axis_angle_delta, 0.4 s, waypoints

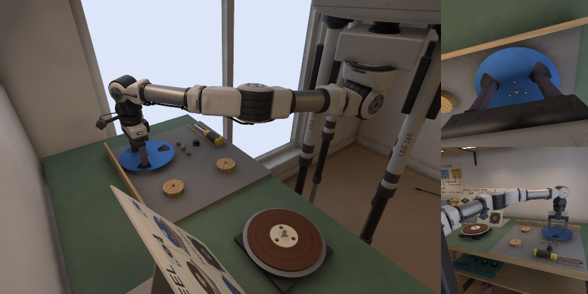R 689 -518 37, 0 0 -100, -29 -96 0, 80. Camera 1074 124 520, -66 -52 -55, -61 79 -1

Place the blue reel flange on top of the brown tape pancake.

position: 0.0 0.0 0.0; rotation: -0.06 -0.08 -0.99 0.5; gripper: 4.0
